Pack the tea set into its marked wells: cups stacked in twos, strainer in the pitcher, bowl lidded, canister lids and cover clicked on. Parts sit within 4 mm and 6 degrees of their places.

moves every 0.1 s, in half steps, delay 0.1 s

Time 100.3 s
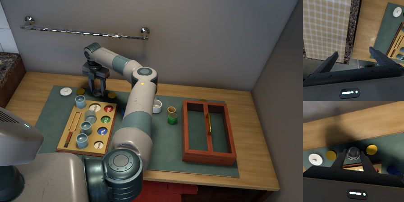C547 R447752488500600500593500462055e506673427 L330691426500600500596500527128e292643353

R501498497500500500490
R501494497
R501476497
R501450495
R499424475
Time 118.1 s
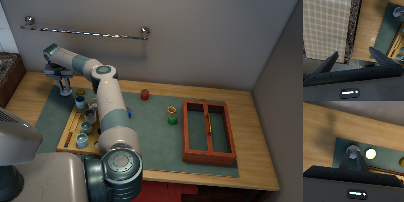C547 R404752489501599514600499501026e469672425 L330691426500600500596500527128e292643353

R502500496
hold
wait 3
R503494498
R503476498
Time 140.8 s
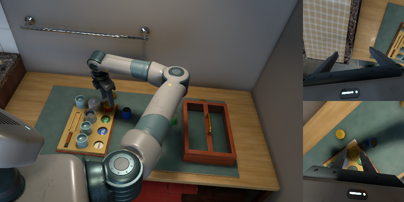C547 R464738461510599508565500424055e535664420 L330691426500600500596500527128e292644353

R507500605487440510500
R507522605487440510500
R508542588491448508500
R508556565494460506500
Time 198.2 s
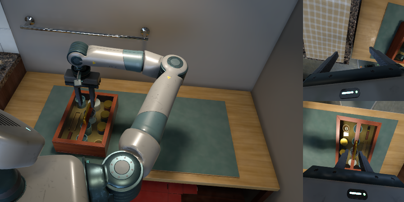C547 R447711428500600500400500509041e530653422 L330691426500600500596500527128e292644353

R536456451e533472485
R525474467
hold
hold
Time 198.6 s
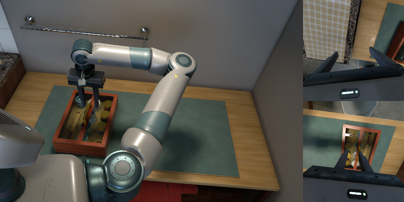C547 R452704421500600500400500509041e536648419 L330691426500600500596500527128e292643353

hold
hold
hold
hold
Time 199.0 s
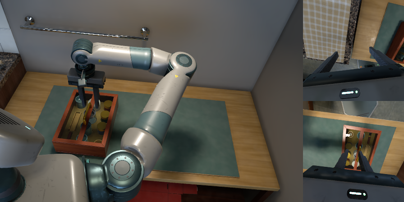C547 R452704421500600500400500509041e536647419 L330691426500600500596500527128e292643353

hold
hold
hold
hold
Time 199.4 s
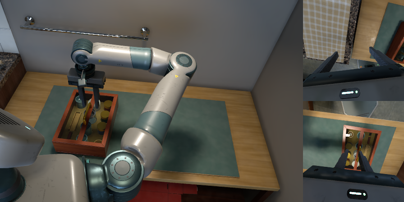C547 R452704421500600500400500509041e536647419 L330691426500600500596500527128e292643353

done
